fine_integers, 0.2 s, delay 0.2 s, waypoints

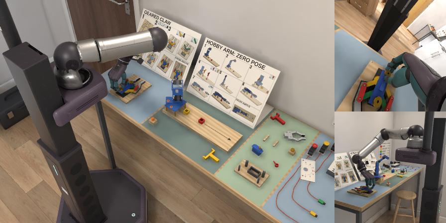R 354 119 55, 0 0 -100, -100 0 0, 15, tips 15 30 125, 24 60 126, 6 61 126, -10 40 65, -22 39 59. Base. Camera -446 -994 1248, 50 49 -72, 67 -74 -3
35376,11858,5549,22222,-22188,2,1502,1510,3034,12474,2417,6022,12607,647,6050,12566,-979,3999,6529,-2154,3927,5858,0,0,0

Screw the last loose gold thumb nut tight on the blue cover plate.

35340,11875,5374,15000,-27650,42,2,1633,4211,12180,2323,5482,12474,566,5723,12420,-976,3999,6064,-2047,4030,5497,-20,45,0
